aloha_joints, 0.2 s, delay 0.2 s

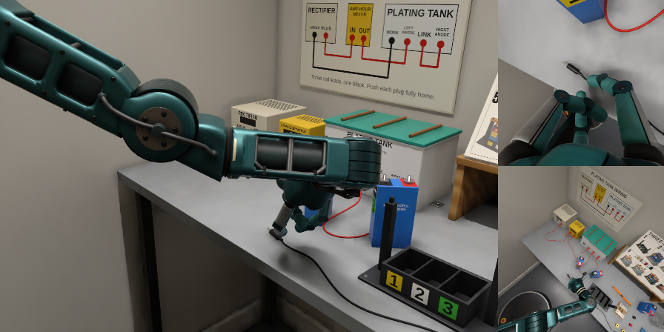R joints 60 51 31 65 -104 76, 465 -338 54, 30 36 -88, -58 -67 -47, 29, tips 0 29 107, 17 10 153, -17 10 153. Torso joints 627. Base. Camera -223 -572 437, 85 39 -35, 42 -91 0
[1.039, 0.890, 0.550, 1.130, -1.821, 1.323, 0.20, 0.000, 0.029, 0.107, 0.017, 0.010, 0.153, -0.017, 0.010, 0.153, 0.627, 0.000, 0.000, 0.000]

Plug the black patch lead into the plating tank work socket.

[1.041, 0.890, 0.540, 1.127, -1.818, 1.311, 0.20, 0.000, 0.029, 0.106, 0.018, 0.010, 0.152, -0.017, 0.009, 0.153, 0.627, 0.000, 0.000, 0.000]
